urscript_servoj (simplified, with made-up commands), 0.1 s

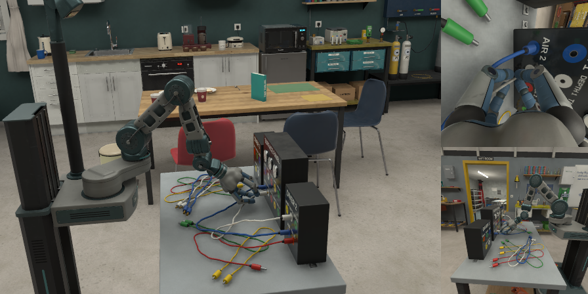R joints -43 58 39 135 -16 -42 23, 636 65 57, 77 0 -64, 46 -70 55, 9, tips 0 -15 158, 13 0 158, 0 13 157, -28 0 158. Torso joints 588. Base. Camera 348 -1524 862, 9 93 -35, 99 -11 -3
servoj([-0.7426, 1.0128, 0.6730, 2.3616, -0.2845, -0.7278, 0.4087])
rq_move(241)
set_thumb([0.000, -0.015, 0.158])
set_index([0.013, 0.000, 0.158])
set_middle([0.000, 0.013, 0.157])
set_ring([-0.028, 0.000, 0.158])
set_torso([0.588])
set_base([0.000, 0.000, 0.0000])

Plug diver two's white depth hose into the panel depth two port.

servoj([-0.7447, 1.0049, 0.6847, 2.3399, -0.2726, -0.7166, 0.4251])
rq_move(253)
set_thumb([0.000, -0.010, 0.158])
set_index([0.008, 0.000, 0.158])
set_middle([0.000, 0.011, 0.157])
set_ring([-0.028, 0.000, 0.157])
set_base([0.000, 0.000, -0.0004])
